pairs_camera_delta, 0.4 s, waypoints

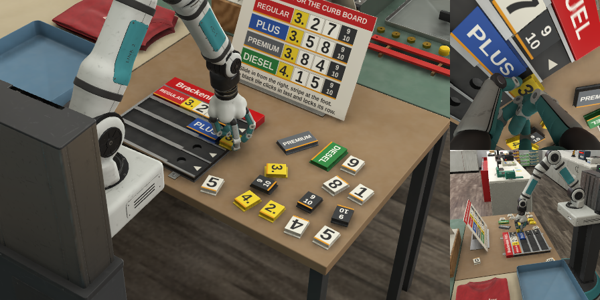R 13 -34 2012, 6 73 68, 81 36 -47, 47, tips 0 -22 147, -20 7 93, 19 30 147, -20 30 147, 13 4 121. Base. Camera 1280, 0 -78 -63

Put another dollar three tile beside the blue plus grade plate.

position x=-29 y=-10 z=+17 rotation rx=-1.8 ry=-0.9 rz=+1.2 grip=-15 thumb thumb_x=+0 thumb_y=+23 thumb_z=-14 index index_x=+0 index_y=+0 index_z=+1 middle middle_x=-4 middle_y=-18 middle_z=-6 ring ring_x=+4 ring_y=-19 ring_z=-6 little little_x=+2 little_y=+0 little_z=-2
